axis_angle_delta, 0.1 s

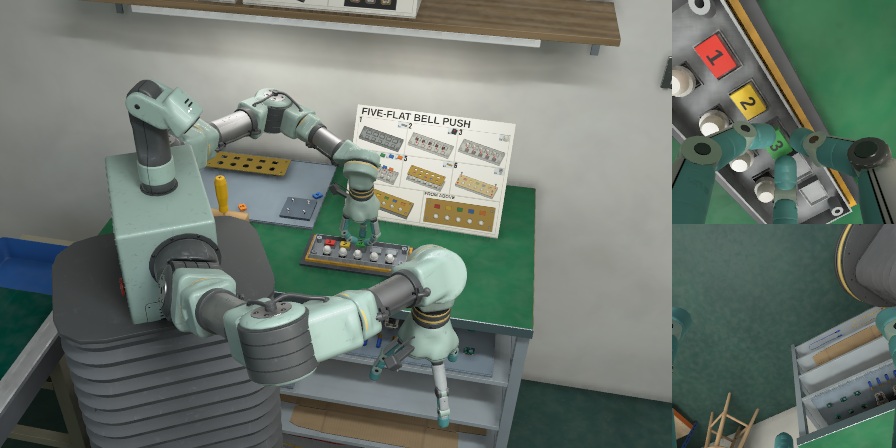R 383 -438 276, 0 0 -100, 0 100 0, 142, tips 0 -82 147, 71 41 147, -71 41 147. L 509 237 49, 6 11 -99, 49 86 12, 16, tips 0 14 146, 16 -7 147, -15 -7 146. Base. Camera -16 -1226 1254, 24 76 -60, 95 -30 0

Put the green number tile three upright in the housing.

right position: 0.0 0.0 0.0; rotation: -0.66 -0.75 -0.04 0.1
left position: 0.0 0.0 -0.6; gripper: 0.1; thumb: 0.0 0.0 0.0; index: -0.5 0.1 -0.2; middle: 0.5 0.1 -0.2
base: 0.0 0.0 0.0
